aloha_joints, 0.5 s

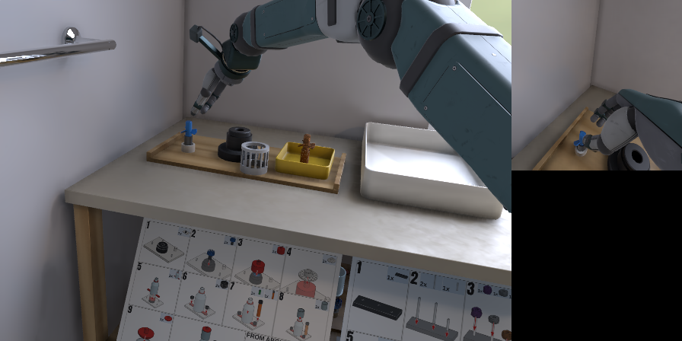R joints 24 53 50 29 46, 816 -293 110, 45 28 -85, 52 -86 -1, 26, tips 15 27 124, 21 67 125, 4 69 125. Torso joints 470. Base. Camera 137 364 334, 57 -74 -36, -77 -64 8
[0.412, 0.929, 0.880, 0.511, 0.807, 0.28, 0.015, 0.027, 0.124, 0.021, 0.067, 0.125, 0.004, 0.069, 0.125, 0.470, 0.000, 0.000, 0.000]

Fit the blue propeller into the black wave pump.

[0.394, 0.998, 0.854, 0.462, 0.805, 0.21, 0.015, 0.030, 0.123, 0.021, 0.066, 0.125, 0.004, 0.067, 0.124, 0.470, 0.000, 0.000, 0.000]
